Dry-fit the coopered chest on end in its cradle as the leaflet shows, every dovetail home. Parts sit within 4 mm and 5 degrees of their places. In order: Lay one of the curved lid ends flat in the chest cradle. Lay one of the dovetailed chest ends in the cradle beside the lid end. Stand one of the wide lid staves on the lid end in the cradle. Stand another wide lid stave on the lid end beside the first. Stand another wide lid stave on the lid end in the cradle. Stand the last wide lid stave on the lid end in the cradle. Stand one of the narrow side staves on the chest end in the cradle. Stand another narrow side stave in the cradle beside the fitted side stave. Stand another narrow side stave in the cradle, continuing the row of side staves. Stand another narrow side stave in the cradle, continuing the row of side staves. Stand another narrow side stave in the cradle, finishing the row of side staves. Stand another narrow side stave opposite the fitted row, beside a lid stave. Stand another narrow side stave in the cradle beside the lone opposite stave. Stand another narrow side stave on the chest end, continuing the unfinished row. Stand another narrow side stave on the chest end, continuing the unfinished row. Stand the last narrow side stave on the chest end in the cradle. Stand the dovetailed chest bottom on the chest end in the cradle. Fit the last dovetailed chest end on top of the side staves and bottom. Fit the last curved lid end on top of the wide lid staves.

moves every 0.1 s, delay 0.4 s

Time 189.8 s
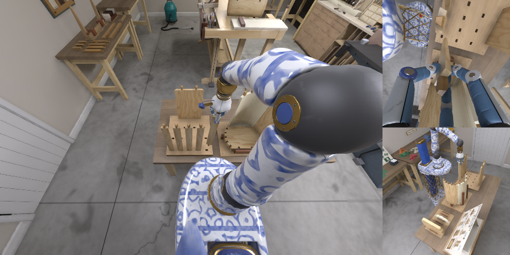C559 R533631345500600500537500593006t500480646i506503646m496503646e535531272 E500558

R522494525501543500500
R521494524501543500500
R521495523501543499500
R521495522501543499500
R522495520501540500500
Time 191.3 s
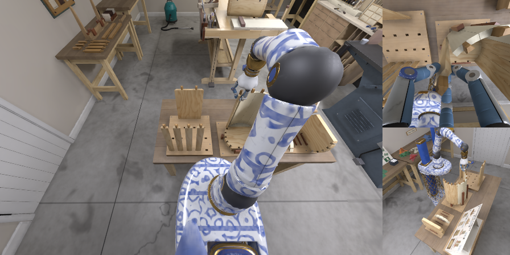C559 R566626371503600502583499445006t500480646i506503646m496503646e544538294 E500558

R500502500
hold
hold
hold
R500500500
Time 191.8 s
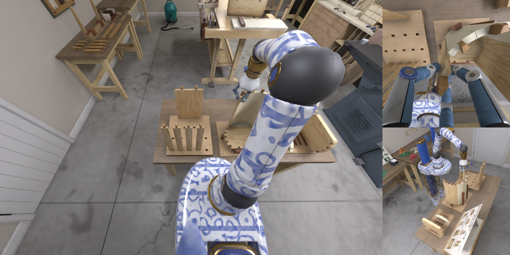C559 R567627370503600502583498445006t500480646i506503646m496503646e544538294 E500558

R500501501
R501501502
R501501503
R501502503
R501502502
R501502501
R500503500
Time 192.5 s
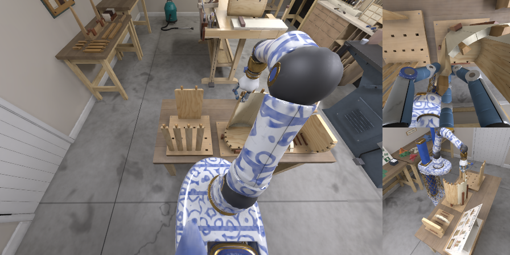C559 R567628371503600502583498445006t500480646i506503646m496503646e545538295 E500558

hold
R500500500
hold
hold
R500501500
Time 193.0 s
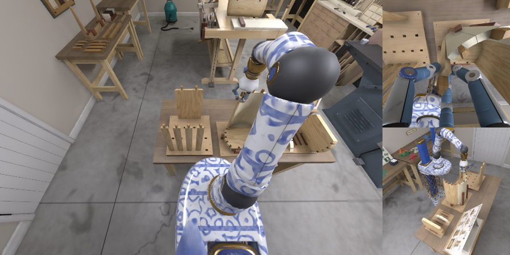C559 R568630372503600502583498445006t500480646i506503646m496503646e545539296 E500558

R501502500
R501502500
R500502500
R500504500
R500505500
R500507500
R500508500
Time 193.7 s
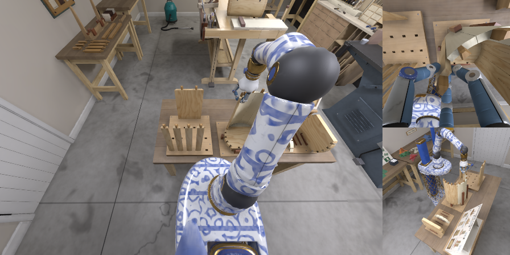C559 R568630372503600502583498445006t500480646i506503646m496503646e545539297 E500558

R501510500
R501510500
R501508500
R501507501
R501504501
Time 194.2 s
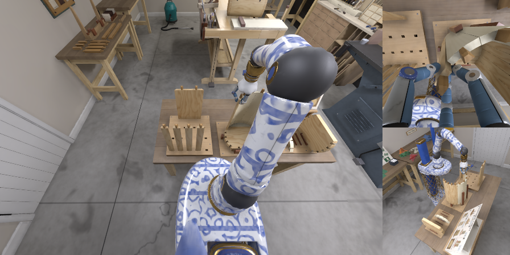C559 R568634372503600502584498445006t500480646i506503646m496503646e545539298 E500558

hold
hold
hold
Rt500514494i485492489m516490488
Rt500502498i501501497m499500496
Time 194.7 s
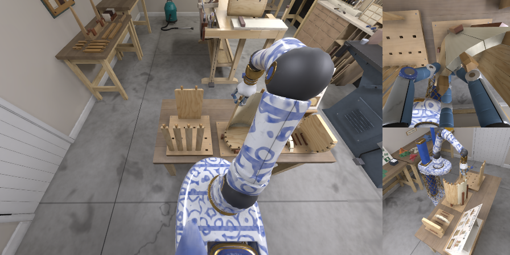C559 R568637372503600502584499445006t500480646i506503646m496503646e546540299 E500558

Rt500488500i519511501m480511500
Rt500483500i525515501m473515500
Rt500482501i524513502m472514501
Rt500491501i514508501m484508501
Rt500498500m494503500
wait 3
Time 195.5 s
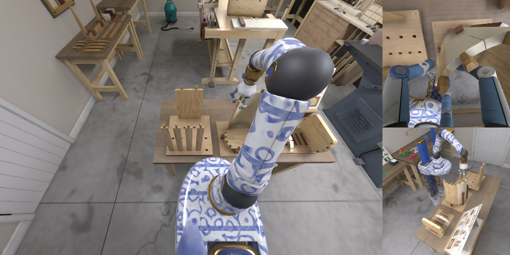C559 R568637372503600502584498445054t500463646i529517647m471517646e546540299 E500558

R500499500
hold
R500493500
R500484500
R499469500
R499454499
R491455494500490500500
R476471485499474500500
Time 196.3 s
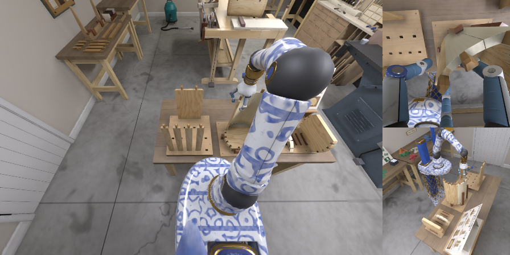C559 R568635372503600502584498445058t500463646i532519647m468518646e545540298 E500558

R463488478499461499500
R458498475499455499500
R457502474499453500500
R457503473498453500500
R457503473498453500500
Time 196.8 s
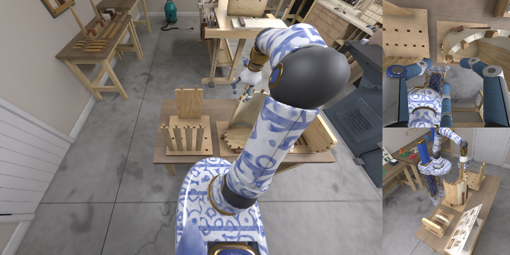C559 R562618368503600503594498467058t500463646i532519647m468518646e541535287 E500558

R456503474498453500500
R457505474498453500500
R457506474498453501500
R459509475498455501500
R461512477498457501500
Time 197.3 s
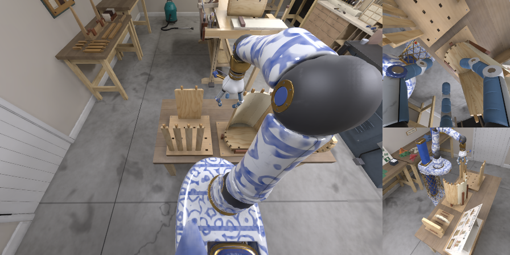C559 R539618355502600503587497549058t500463646i532519647m468518646e535531274 E500558

R468512481498463501500
R476510486499472501500
R486506491499483500500
R494502496499493500500
hold
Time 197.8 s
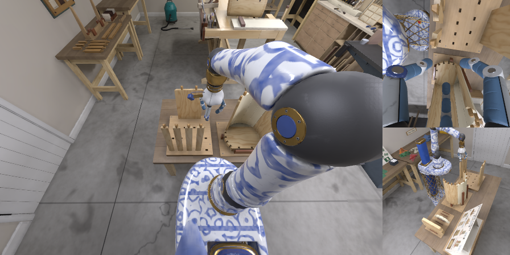C559 R517623342501600501523499597058t500463646i532519647m468518646e532530267 E500558

R500500500500500501500
hold
hold
R501511500t500504500i495497499m504498500
R501524500
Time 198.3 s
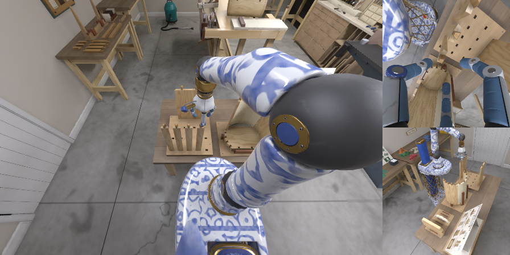C559 R511625339500600500502500600058t500463646i532519647m468518646e532530267 E500558

R500533501t500504500i495497500
R500536500t500504500i496498500m504498500
R500533500t500504500i497498500m504498500
R500526499t500504500i496498500
R500515500t500504500i496498500m504498500
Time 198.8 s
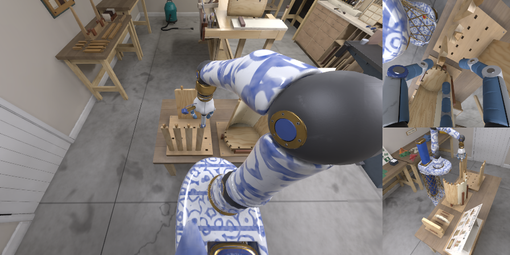C559 R511632339500600500501500600051t500466646i528516646m471517646e532531271 E500558

Rt500504500i496498500m503498500
R500500500t500504500i496498500m503498500
Rt500504500i496498500m503498500
Rt500504500i496498500m503498500
Rt500504500i496497500m503498500
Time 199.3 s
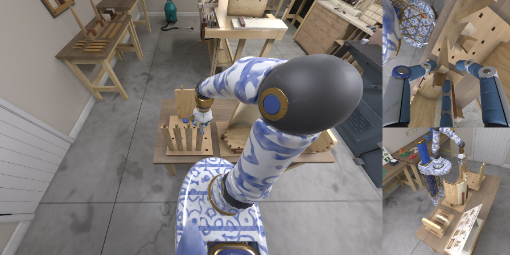C559 R511645339500600500501500600040t500472646i523514646m475514646e532532278 E500558

Rt500504500i496497500m504498500
Rt500504500i496497500m504498500
Rt500504500i496498500m504498500
Rt500502500i496498500m504498500
Rt500499500i496498500m504498500
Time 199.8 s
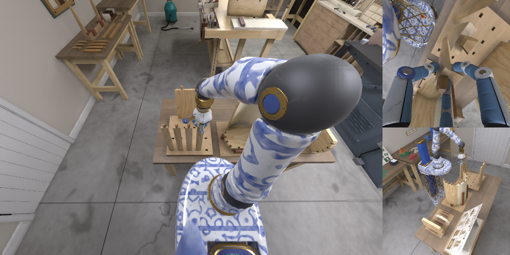C559 R511645339500600500501500600028t500478646i518511646m480512646e532532278 E500558

Ri496497500m504498500
Ri496497500m504498500
Ri495497500m504497500
Ri495497500m504497500
Ri495497499m504497500
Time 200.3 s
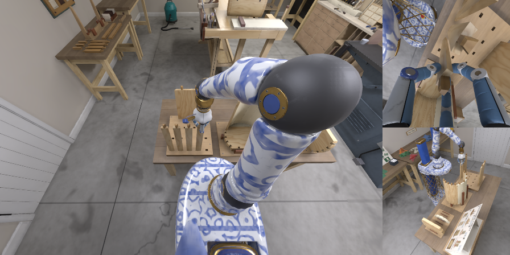C559 R511645339500600500501500600019t500480647i513508647m485509646e532532278 E500558

Ri495496499m504497500
Rm504497500
Rm505497500
R500499500i499499499m504498499
R500495500t500508497i491494494m508495494
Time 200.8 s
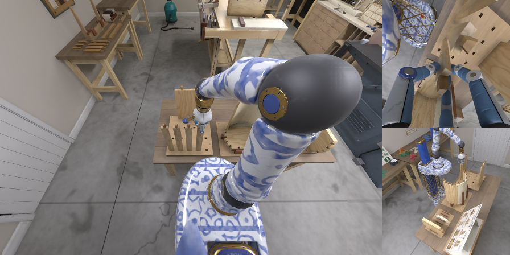C559 R511645339500600500501500600012t500478647i507505647m490506647e532532278 E500558

R500491500t500514494i484490489m515491489
R500487500t500518492i478488484m520489485
R500485500m519489486
R500484500i480488485
R500484500
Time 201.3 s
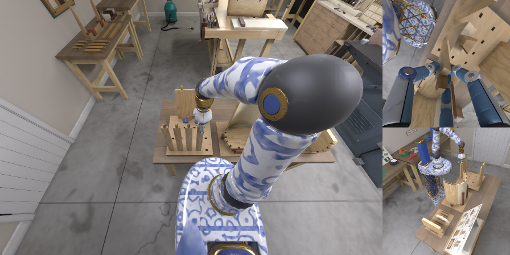C559 R511644339500600500501500600008t500478647i506503647m494504647e532532277 E500558

R500484499
R500486499
R500489500
R500494501
R500497501
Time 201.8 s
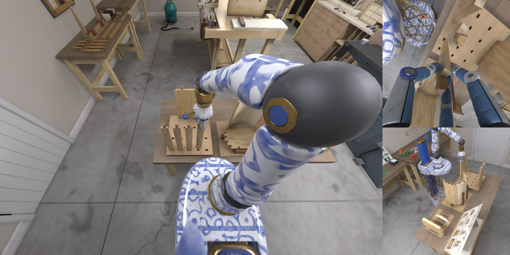C559 R511636339500600500502500600006t500480646i505503646m494504646e532531272 E500558

R500499500
hold
hold
R503499500500502500500
R507498499500506500500
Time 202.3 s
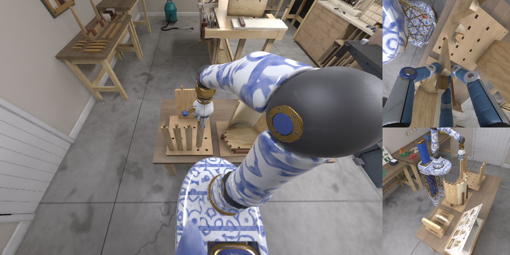C559 R511632339500600500502500600006t500480646i505503646m494504646e532531270 E500558

R513497499500511500500
R519495499501516500500
R527493499501523500500
R534492498500530499500
R539491500500536499500
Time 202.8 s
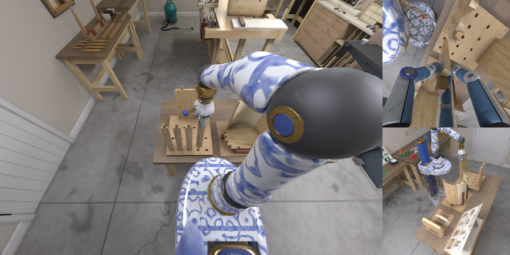C559 R513632339500600500507500600006t500480646i505503646m494504646e532530269 E500558

R541491503501539500500
R541491509501542500500
R538492516501543500500
R534495525500543500500
R530496531501542500500
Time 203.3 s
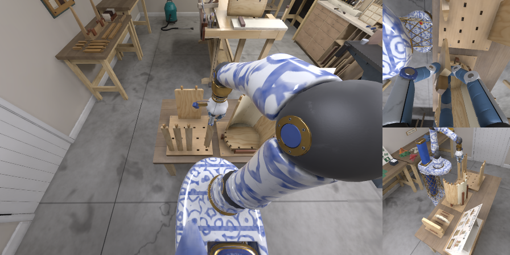C559 R530628338500600501556499583006t500480646i505503646m494503646e533530263 E500558

R527498535501539500500
R524499536501536500500
R523499532501530500500
R522500525501523499500
R520500517501516499500
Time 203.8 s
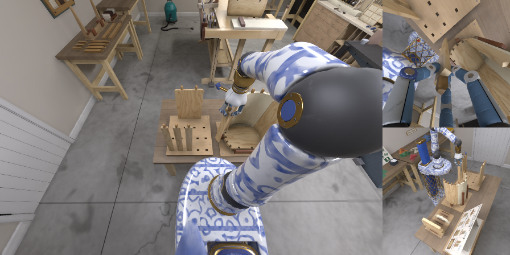C559 R548625349501600502598499520006t500480646i505503646m494503646e537531275 E500558

R517501510501510500500
R512502504e508502504
R508503501
R505504499
R501504499
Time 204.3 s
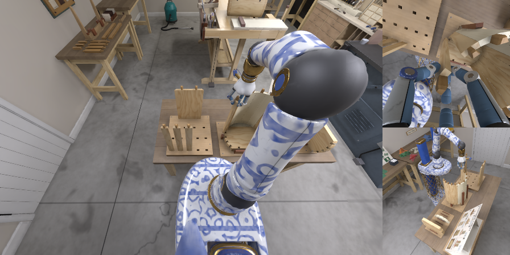C559 R561625363502600502597499476006t500480646i505503646m494503646e542534287 E500558

R500502500
R500501500
R500501500
hold
hold
